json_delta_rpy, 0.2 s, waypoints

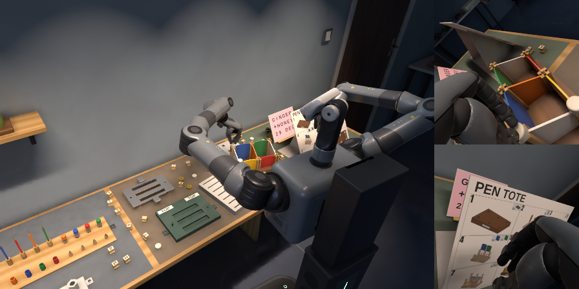R 418 -400 243, -1 0 -100, 82 -57 -1, 15, tips 17 31 124, 25 63 125, 6 62 125, -13 41 66. L 605 -37 165, 0 0 -100, 16 99 0, 0, tips 17 -36 124, 24 -54 125, 6 -52 125, -13 -40 66. Base. Camera -445 654 1012, 71 -41 -57, -48 -88 2

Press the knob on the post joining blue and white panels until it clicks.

{"right": {"position": {"x": 0.7, "y": 0.5, "z": 0.0}, "thumb": {"thumb_x": -0.1, "thumb_y": 0.1, "thumb_z": 0.0}, "index": {"index_x": 0.3, "index_y": 0.3, "index_z": -0.3}, "middle": {"middle_x": 0.0, "middle_y": 0.2, "middle_z": 0.0}, "ring": {"ring_x": -0.2, "ring_y": 0.1, "ring_z": -0.5}}, "left": {"position": {"x": -0.3, "y": 1.0, "z": -10.7}, "rotation": {"roll": 0.6, "pitch": 0.2, "yaw": 0.0}, "thumb": {"thumb_x": 0.5, "thumb_y": -5.0, "thumb_z": -1.0}, "index": {"index_x": 0.0, "index_y": 0.8, "index_z": -0.6}, "middle": {"middle_x": 0.0, "middle_y": 2.3, "middle_z": -1.0}, "ring": {"ring_x": -0.1, "ring_y": -0.3, "ring_z": -0.2}}, "base": {"forward": -0.2, "left": 0.0, "turn_left": 0.0}}
